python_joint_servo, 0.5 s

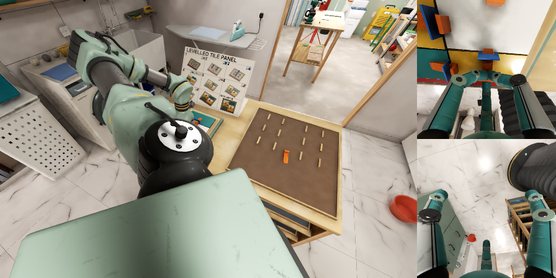R joints -9 101 12 115 -112 106 83, 345 -476 267, 0 0 -100, 0 100 0, 142, tips 0 -82 147, 71 41 147, -71 41 147. L joints 72 115 -111 107 -108 67 -42, 107 606 59, -7 -7 -99, 97 -22 -6, 3, tips 0 9 145, 7 -1 144, -10 -6 146. Torso joints 492. Base. Head 71 50. Camera 47 73 643, 21 61 -76, 95 -33 0
right.servo_j([-0.152, 1.768, 0.203, 1.999, -1.962, 1.858, 1.440])
right.gripper.move(0.142)
right.move_thumb(0.000, -0.082, 0.147)
right.move_index(0.071, 0.041, 0.147)
right.move_middle(-0.071, 0.041, 0.147)
left.servo_j([1.249, 2.012, -1.933, 1.862, -1.876, 1.161, -0.730])
left.gripper.move(0.003)
left.move_thumb(0.000, 0.009, 0.145)
left.move_index(0.007, -0.001, 0.144)
left.move_middle(-0.010, -0.006, 0.146)
torso.move(0.492)
base.move(0.000, 0.000, 0.000)
head.move(1.239, 0.870)

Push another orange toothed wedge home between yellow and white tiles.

right.servo_j([-0.150, 1.768, 0.202, 1.999, -1.962, 1.859, 1.439])
left.servo_j([1.291, 1.991, -1.953, 1.822, -1.886, 1.163, -0.740])
left.gripper.move(0.000)
left.move_thumb(0.000, 0.007, 0.144)
left.move_index(0.004, -0.001, 0.143)
left.move_middle(-0.007, -0.003, 0.144)
head.move(1.238, 0.870)
